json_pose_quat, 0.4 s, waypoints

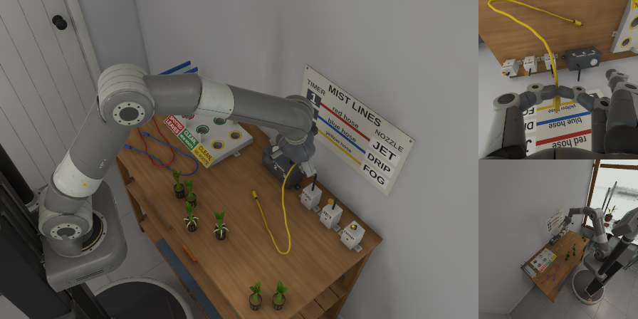R 711 -20 318, 27 21 -94, -11 98 18, 0, tips 0 -14 158, 30 96 176, 0 8 160, -30 101 174. Camera 240 -674 1258, 25 59 -77, 92 -39 0
{"arm": {"position": [0.711, -0.020, 0.318], "rotation": [0.142, -0.044, 0.984, 0.100], "gripper": 0.000, "thumb": [0.000, -0.014, 0.158], "index": [0.030, 0.096, 0.176], "middle": [0.000, 0.008, 0.160], "ring": [-0.030, 0.101, 0.174]}}

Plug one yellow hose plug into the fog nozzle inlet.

{"arm": {"position": [0.721, -0.020, 0.154], "rotation": [0.054, -0.117, 0.986, 0.107], "gripper": 0.001, "thumb": [0.000, -0.005, 0.153], "middle": [0.000, -0.006, 0.152]}}
